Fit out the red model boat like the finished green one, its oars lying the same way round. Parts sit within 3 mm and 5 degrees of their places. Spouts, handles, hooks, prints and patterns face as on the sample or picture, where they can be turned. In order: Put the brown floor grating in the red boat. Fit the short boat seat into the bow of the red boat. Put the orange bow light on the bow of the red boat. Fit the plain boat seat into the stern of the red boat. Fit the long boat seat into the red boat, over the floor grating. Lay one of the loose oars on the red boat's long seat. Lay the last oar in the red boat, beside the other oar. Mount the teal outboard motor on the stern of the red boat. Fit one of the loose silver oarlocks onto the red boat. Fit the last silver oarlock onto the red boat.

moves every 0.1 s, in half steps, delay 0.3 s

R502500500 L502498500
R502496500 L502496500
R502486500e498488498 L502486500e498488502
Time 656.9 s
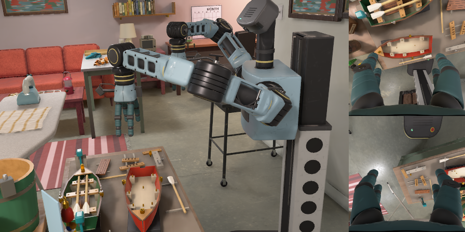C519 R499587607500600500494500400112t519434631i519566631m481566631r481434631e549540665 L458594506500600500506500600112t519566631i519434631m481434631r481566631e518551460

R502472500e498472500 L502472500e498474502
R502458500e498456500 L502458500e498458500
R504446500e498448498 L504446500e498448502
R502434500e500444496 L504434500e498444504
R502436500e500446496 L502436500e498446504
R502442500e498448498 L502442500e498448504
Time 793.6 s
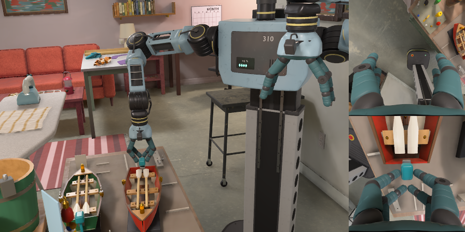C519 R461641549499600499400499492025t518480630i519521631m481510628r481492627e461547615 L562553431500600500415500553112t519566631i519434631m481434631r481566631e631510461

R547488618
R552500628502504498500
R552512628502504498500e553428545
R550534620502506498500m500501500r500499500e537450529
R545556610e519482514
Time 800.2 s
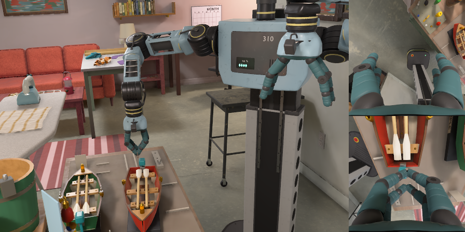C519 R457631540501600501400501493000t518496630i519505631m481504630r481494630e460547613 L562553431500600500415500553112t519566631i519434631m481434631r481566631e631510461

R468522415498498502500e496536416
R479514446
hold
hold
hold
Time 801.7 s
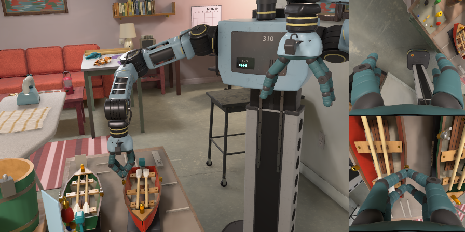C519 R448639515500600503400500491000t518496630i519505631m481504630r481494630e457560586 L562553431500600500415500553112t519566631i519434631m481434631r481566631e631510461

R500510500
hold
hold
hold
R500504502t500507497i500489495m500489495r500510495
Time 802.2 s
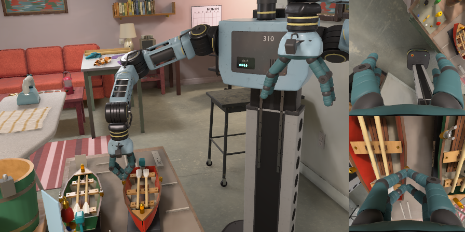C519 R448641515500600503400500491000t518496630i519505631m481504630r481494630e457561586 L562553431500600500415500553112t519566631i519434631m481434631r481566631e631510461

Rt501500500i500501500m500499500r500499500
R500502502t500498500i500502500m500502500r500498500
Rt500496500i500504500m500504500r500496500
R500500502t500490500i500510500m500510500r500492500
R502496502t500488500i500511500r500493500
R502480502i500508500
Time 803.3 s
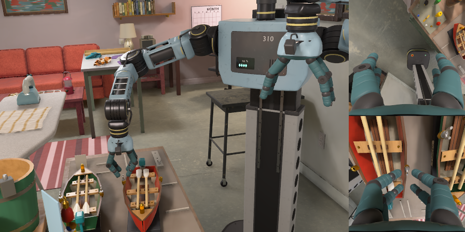C519 R449636517500600503400500494018t519483631i519517631m481516631r481485631e457559588 L562553431500600500415500553112t519566631i519434631m481434631r481566631e631510461

R564484622498574502500
R566490626498576500500
R568496626498576500500
R568502626500576498500
R566520622500576498500
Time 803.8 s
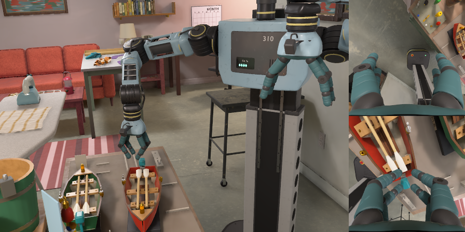C519 R460631539498600501408498540017t519483631i519517631m481516631r481484631e459548610 L562553431500600500415500553112t519566631i519434631m481434631r481566631e631510461

R564540618498576498500
R559562611498576500500
R554574603498576500500
R549576590498568500500e509502511
R541568574498558498500
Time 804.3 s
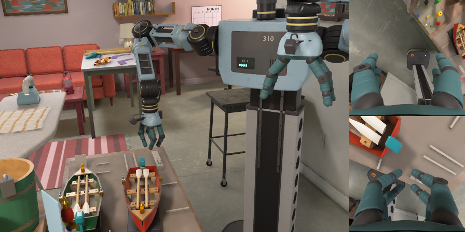C519 R472637565499600500444500583017t519483631i519517631m481516631r481484631e467534625 L562553431500600500415500553112t519566631i519434631m481434631r481566631e631510461

R529544547498538498500
R514520525
hold
hold
hold
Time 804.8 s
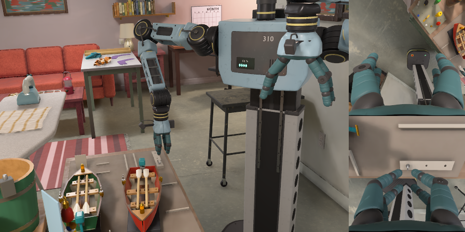C519 R479649580499600498479501598017t519483631i519517631m481516631r481484631e468535627 L562553431500600500415500553112t519566631i519434631m481434631r481566631e631510461

R502518500502504500500
R504534498504508500500
R504546498
R504546498
R502538500
R502526500
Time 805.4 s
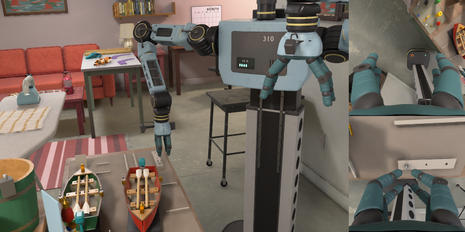C519 R480652580499600500481500598017t519483631i519517631m481516631r481484631e467537626 L562553431500600500415500553112t519566631i519434631m481434631r481566631e631510461

R502514500
hold
hold
hold
Rt500505500i500496500m500495500r500504500
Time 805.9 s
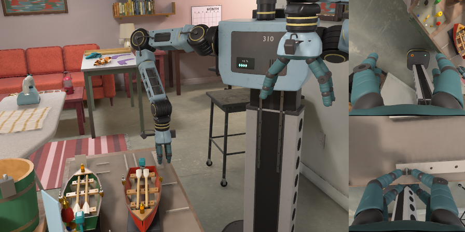C519 R480660579499600500483500598017t519483631i519517631m481516631r481484631e464543622 L562553431500600500415500553112t519566631i519434631m481434631r481566631e631510461

hold
Rt500505500i500496500m500495500r500504500
Rt500505500i500496500m500495500r500504500
Rt500505500i500496500m500495500r500504500
Rt500505500i500496500m500495500r500504500
Rt500505500i500496500m500495500r500504500
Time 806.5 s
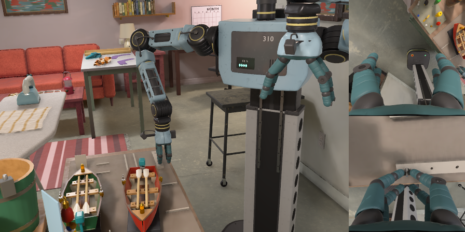C519 R480660579499600500483500598009t519488631i519513631m481512631r481487631e464543622 L562553431500600500415500553112t519566631i519434631m481434631r481566631e631510461

Ri500496500m500496500r500504500
Rt500501500i500495500r500504500
Rt500503498i500496498m500495497r500504498
Rt500508496i500489495m500488494r500511495
Rt500513493i500483490m500482489r500517490
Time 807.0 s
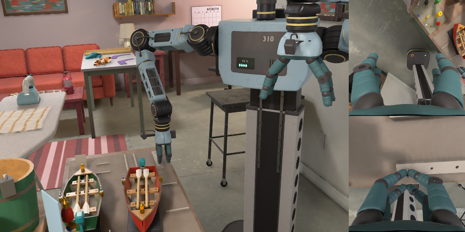C519 R480660579499600500483500598000t519494631i519509631m481506631r481492631e464543622 L562553431500600500415500553112t519566631i519434631m481434631r481566631e631510461

Rt500513493i500481489m500480488r500519489
Rt500510495i500484492m500484491r500516492
Rt500505498i500492496m500491496r500509496
R502490502
R502474500500498500500
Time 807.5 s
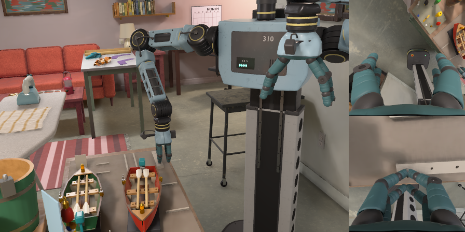C519 R480660579499600500483500598000t519496630i519506630m481504630r481494630e464543622 L562553431500600500415500553112t519566631i519434631m481434631r481566631e631510461

R500454484500484500500r500509496
R500436456500460500500
R499426426500438500500i500490495m500489494r500510495
R499420406502422500500t500507497i500488494m500487493r500512494
R500424392502416500500t500509496i500485493m500485492r500514493
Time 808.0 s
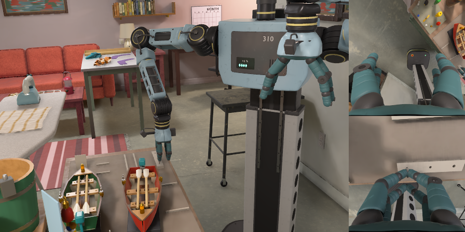C519 R480656579499600500480499598000t519496630i519507630m481505631r481493631e465541623 L562553431500600500415500553112t519566631i519434631m481434631r481566631e631510461

R501432381502412498500t500510495i500484492m500483491r500517491
R500450373500410498500t500511494i500482490m500481489r500519490
R499468367500410498500t500512494i500480489m500479488r500520489
R499484363500412498500
R497492362498412500500t500512494e473562386
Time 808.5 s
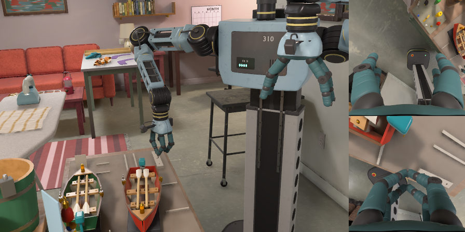C519 R480641559499600501433498574000t519496630i519507630m481504630r481493630e463543619 L562553431500600500415500553112t519566631i519434631m481434631r481566631e631510461

R498496370498416500500
R499498384498424500500
R500498414498444500500
R501498450498468500500
hold
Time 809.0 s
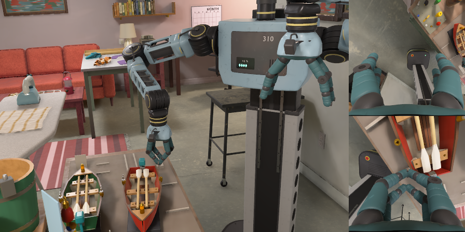C519 R480637527500600501401500511000t519497630i519506630m481504630r481494630e457559594 L562553431500600500415500553112t519566631i519434631m481434631r481566631e631510461

Rt500508496i500486493m500486492r500514493
Rt500504498i500492496m500491496r500509496
hold
hold
Rr500509496
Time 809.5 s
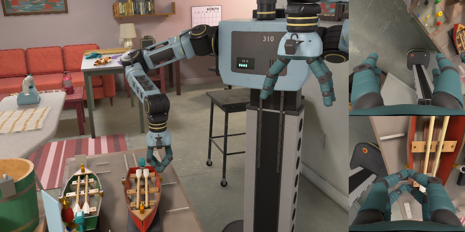C519 R480637518500600501400500491000t519497630i519506630m481504630r481493630e457560588 L562553431500600500415500553112t519566631i519434631m481434631r481566631e631510461

R502502502
R502504502502498502500
R500508502504498502500
R500512500
R502514500
R502516502
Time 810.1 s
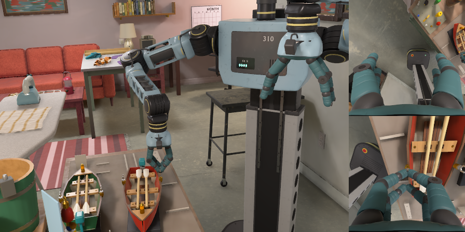C519 R480637518499600501400499491000t519496630i519507630m481505631r481493631e457561587 L562553431500600500415500553112t519566631i519434631m481434631r481566631e631510461

R502516502
R500516502
R502512502
hold
Rt500506498i500489495m500488494r500511495
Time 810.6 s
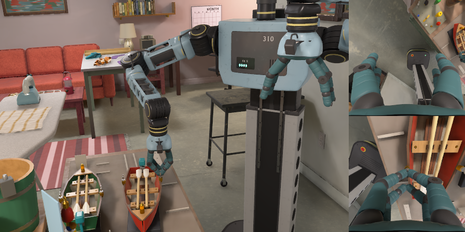C519 R480640518499600502400499491000t519496630i519507630m481505631r481493631e457562586 L562553431500600500415500553112t519566631i519434631m481434631r481566631e631510461

Rt500507497i500486494m500486493r500513493
Rt500509496i500484492m500484491r500516492
Rt500510495i500482491m500482490r500518490
Rt500508496i500486493m500485492r500514493
R500504502t500502499i500495498m500495498r500505498
Rt500498500i500501500m500501500r500499500
R500502502t500496500i500503500m500504500r500497500
R500500502t500495500i500505500m500505500r500495500
Rt500481501i500519501m500517500r500484500
R502494502t500468500i500533500m500528500r500473500
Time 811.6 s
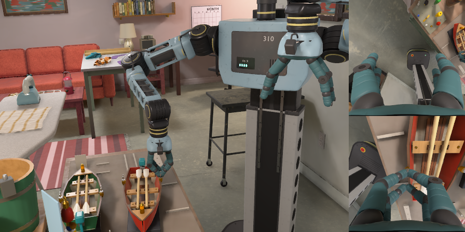C519 R480641518499600502400499491000t518496630i519508630m481505631r481493631e457562586 L562553431500600500415500553112t519566631i519434631m481434631r481566631e631510461

R502484502t500474500i500524500
R502472502t500485500i500514500r500484500
R502454504m500508500
R505436508
R507414511498500498500m500502500
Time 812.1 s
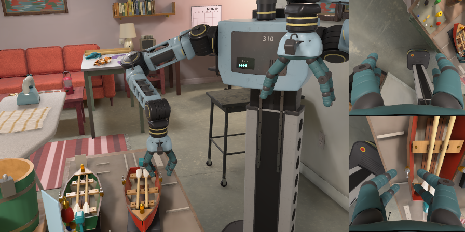C519 R480640518499600502400499491053t518465630i519535631m481531631r481468631e457562587 L562553431500600500415500553112t519566631i519434631m481434631r481566631e631510461

R512400517
R516392523
R521398530
R528426544500500500500
R533460549498500498500
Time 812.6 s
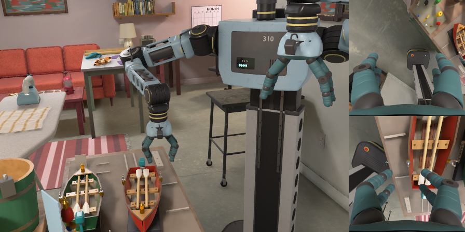C519 R481626520500600501400500491056t518464631i519536631m481536631r481464631e456557590 L562553431500600500415500553112t519566631i519434631m481434631r481566631e631510461

R526486540
R514496523
R505498510502500500500
R502500502
hold
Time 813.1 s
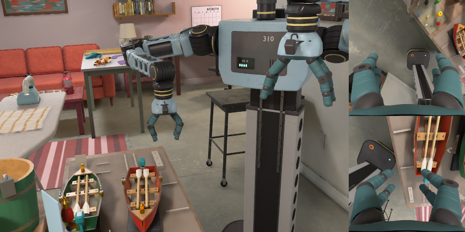C519 R486612528500600499400500491056t518464631i519536631m481536631r481464631e456551598 L562553431500600500415500553112t519566631i519434631m481434631r481566631e631510461

hold
hold
hold
hold
hold
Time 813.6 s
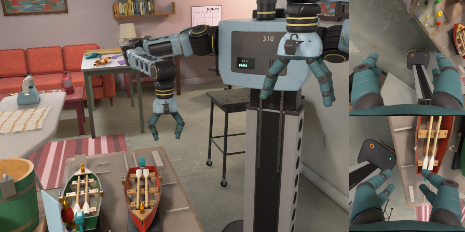C519 R486612529500600500400500491056t518464631i519536631m481536631r481464631e456551599 L562553431500600500415500553112t519566631i519434631m481434631r481566631e631510461

hold
hold
hold
hold
hold
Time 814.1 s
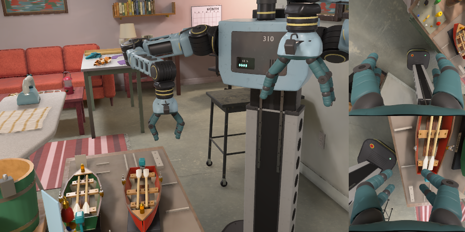C519 R486612529500600500400500491056t518464631i519536631m481536631r481464631e456551599 L562553431500600500415500553112t519566631i519434631m481434631r481566631e631510461

hold
hold
hold
hold
hold
